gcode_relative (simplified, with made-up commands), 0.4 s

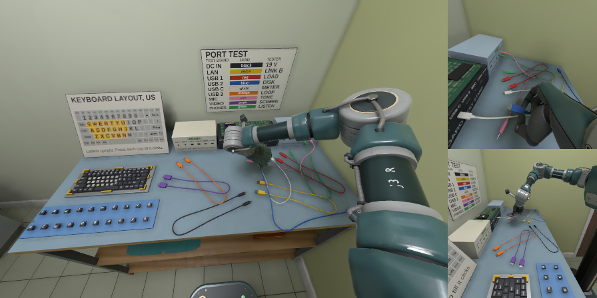R 562 -191 71, 39 -9 -91, -24 -97 0, 4, tips 17 33 106, 18 59 109, 6 45 62, -10 43 55, -22 42 51. Base. Head -4 45. Camera 135 -9 569, 70 -5 -71, -7 -100 0

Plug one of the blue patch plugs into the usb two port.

G91 G1 X48.1 Y42.5 Z-14.9 A0.3 B0.2 C11.6 S0.0
M100 (thumb) 0.7 7.1 -4.0
M100 (index) 1.3 -6.1 -4.9
